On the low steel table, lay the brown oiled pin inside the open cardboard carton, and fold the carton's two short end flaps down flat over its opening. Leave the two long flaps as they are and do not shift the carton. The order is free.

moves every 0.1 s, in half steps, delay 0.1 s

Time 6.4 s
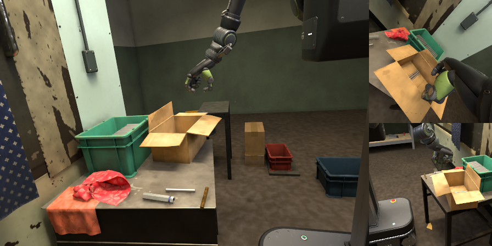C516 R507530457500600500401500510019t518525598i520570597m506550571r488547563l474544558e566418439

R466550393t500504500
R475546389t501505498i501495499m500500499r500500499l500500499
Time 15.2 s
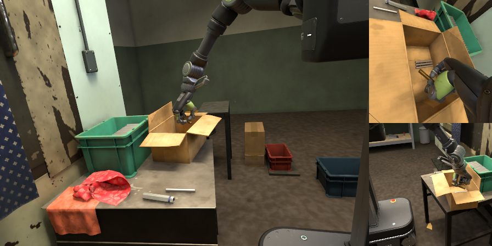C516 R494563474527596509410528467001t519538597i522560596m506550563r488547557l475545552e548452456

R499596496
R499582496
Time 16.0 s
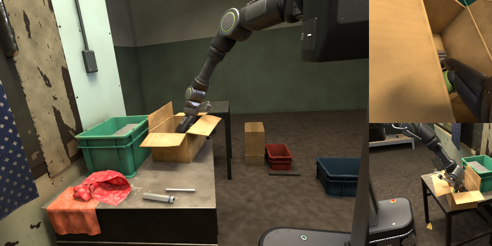C516 R494585474526596509410528467001t519538597i522559596m506550563r488547557l475545552e545474456

hold
Rt500501500i500498499
Rt500501500i500501500
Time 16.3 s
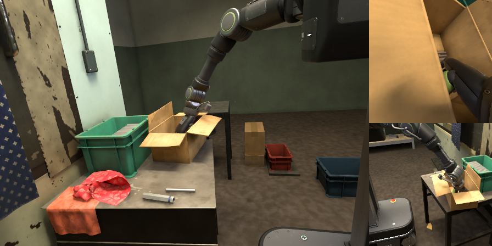C516 R494586474526596509410527467001t519538597i522559596m506550563r488547557l475545552e545474456

Rt500499500
Rt500498499i500502500
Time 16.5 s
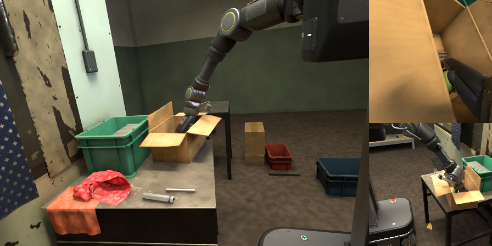C516 R494586474526596509410527467002t518537598i522560596m506550563r488547557l475545552e545474456

R502494499t500497500i500503501
R502486499t500497500i499504501
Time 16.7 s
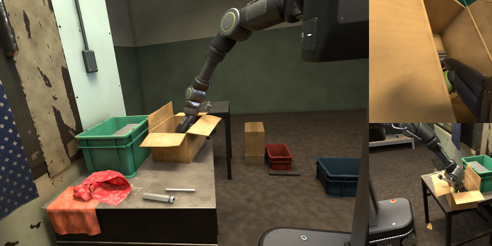C516 R494585474526596509410527467003t518537597i522560596m506550563r488547557l475545552e545474456

R502466499t500494500i498509501m500500503r500500502l500500501
R501446497t500496500m500500505r500500503
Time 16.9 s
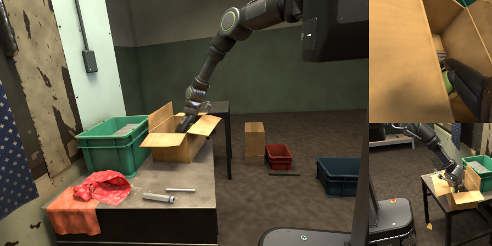C516 R494585474526596509410527467006t518535597i522562597m506550563r488547557l475545552e545473456

R499420498t500498500i499505500m500500506l500499504
R499400498r499501503l500500503
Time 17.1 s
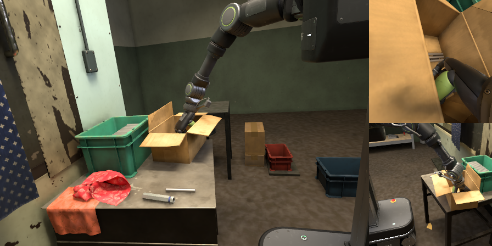C516 R494580474526596509409527468011t518532597i521568597m506550565r488547559l475545553e546469457

R499386498m500500503r500499504l500499504
R498382489
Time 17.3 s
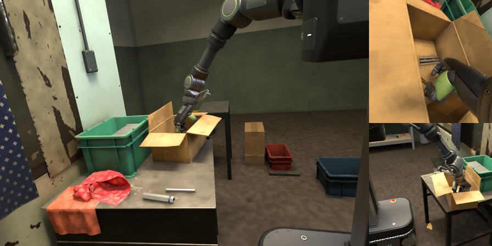C516 R494571474525596510409527468012t518531597i520569597m506550569r488547560l475544555e547461457

R491400461499506503500r500499502
R482424428501512504500
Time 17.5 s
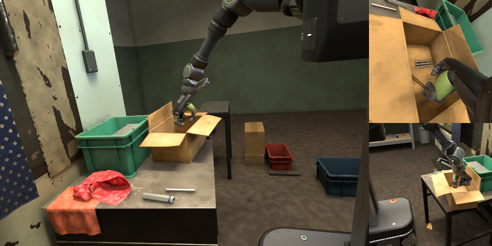C516 R494560473525596509409527468012t518531597i520570597m506550570r488547563l475544557e549452456

R474458402500516507500l500500501
R470482388501518509500
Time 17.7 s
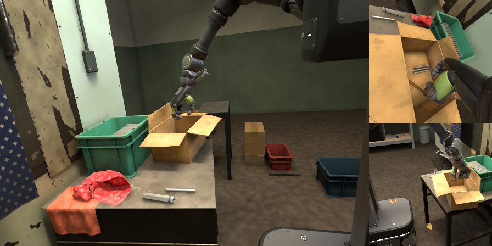C516 R492552467524597509408525471012t518531597i520570597m506550570r488546563l475543557e550444454

R470500381502520511500
R473506379503522512500
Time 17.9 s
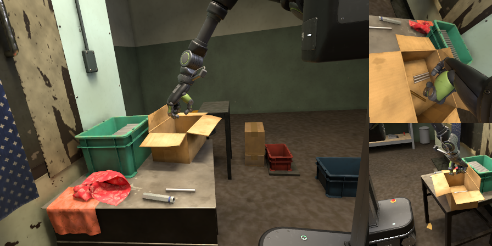C516 R489550457521597508405523476012t518531597i520570597m506550570r488546563l475543558e548439450

R479510377503526515500
R487514379502532518500e467498464
